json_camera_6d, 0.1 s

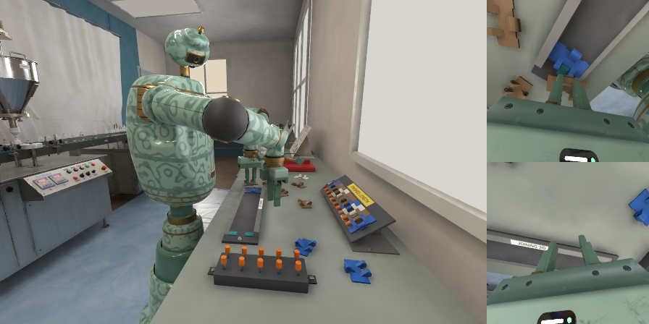R 103 129 768, 2 97 22, 30 21 -93, 42. L 35 93 1056, 1 98 22, -97 7 -25, 19. Base. Camera 365, -2 -98 -21
{"right": {"position": [0.103, 0.129, 0.768], "rotation": [0.952, -0.089, 0.293, 0.305, 0.208, -0.929], "gripper": 0.042}, "left": {"position": [0.035, 0.093, 1.056], "rotation": [0.256, 0.209, -0.944, -0.967, 0.068, -0.247], "gripper": 0.019}, "base": [0.000, 0.000, 0.000]}

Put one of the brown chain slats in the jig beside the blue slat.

{"right": {"position": [0.111, 0.132, 0.731], "rotation": [0.984, -0.058, 0.166, 0.175, 0.209, -0.962], "gripper": 0.042}, "left": {"position": [0.035, 0.104, 1.000], "rotation": [-0.048, 0.212, -0.976, -0.999, 0.006, 0.050], "gripper": 0.011}, "base": [0.000, 0.000, 0.000]}
